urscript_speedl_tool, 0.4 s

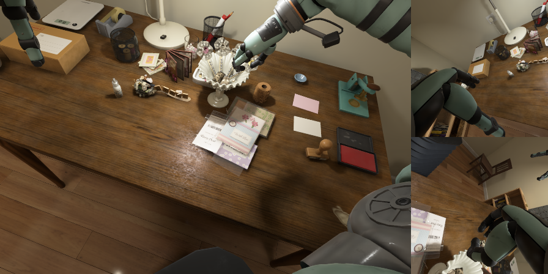R 118 314 402, -10 97 22, -90 1 -44, 7, tips 15 26 90, 15 53 92, 6 37 62. L -197 168 253, 0 100 0, 45 0 -89, 81, tips 13 10 103, 18 -89 104, 3 -90 105. Camera 550, 7 83 56, 100 -9 0

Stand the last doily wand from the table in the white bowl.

speedl(in_tool([0.020, 0.006, -0.009, 0.00, 0.01, 0.03]), a=5) # right
rq_move(234) # right
set_thumb([0.000, 0.000, 0.000]) # right
set_index([0.000, 0.000, 0.000]) # right
set_middle([0.000, 0.000, 0.000]) # right
speedl(in_tool([0.000, -0.001, 0.000, 0.00, 0.00, 0.00]), a=5) # left
rq_move(0) # left
set_thumb([0.000, 0.000, 0.000]) # left
set_index([0.000, 0.000, 0.000]) # left
set_middle([0.000, 0.000, 0.000]) # left
